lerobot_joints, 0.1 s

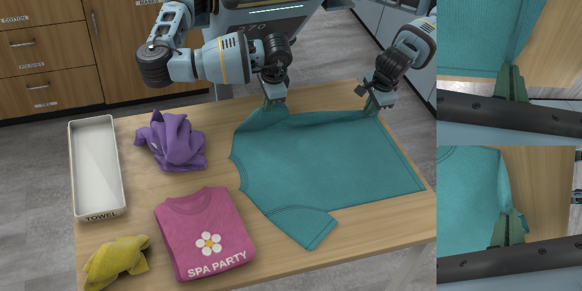R joints 123 30 -80 110 99 -100 -9, 441 -101 893, -10 1 -99, -99 0 10, 3. L joints 127 47 -97 109 -80 90 -29, 464 221 830, -18 0 -98, -98 1 18, 3. Torso joints 314. Base. Camera 1354 -483 1828, -64 17 -75, 24 97 1
{"right_j1.pos": 122.9, "right_j2.pos": 30.5, "right_j3.pos": -80.5, "right_j4.pos": 110.3, "right_j5.pos": 99.2, "right_j6.pos": -99.6, "right_j7.pos": -9.0, "right_grip.pos": 3, "left_j1.pos": 126.8, "left_j2.pos": 47.1, "left_j3.pos": -97.0, "left_j4.pos": 108.6, "left_j5.pos": -79.9, "left_j6.pos": 89.9, "left_j7.pos": -29.5, "left_grip.pos": 3, "t1.pos": 314.4, "forward.pos": 0.0, "left.pos": 0.0, "turn_left.pos": 0.0}

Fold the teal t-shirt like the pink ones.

{"right_j1.pos": 123.3, "right_j2.pos": 28.3, "right_j3.pos": -81.1, "right_j4.pos": 101.8, "right_j5.pos": 99.6, "right_j6.pos": -100.7, "right_j7.pos": -15.1, "right_grip.pos": 1, "left_j1.pos": 126.3, "left_j2.pos": 45.0, "left_j3.pos": -97.0, "left_j4.pos": 103.9, "left_j5.pos": -78.2, "left_j6.pos": 91.2, "left_j7.pos": -32.1, "left_grip.pos": 0, "t1.pos": 317.0, "forward.pos": 0.0, "left.pos": 0.0, "turn_left.pos": 0.0}
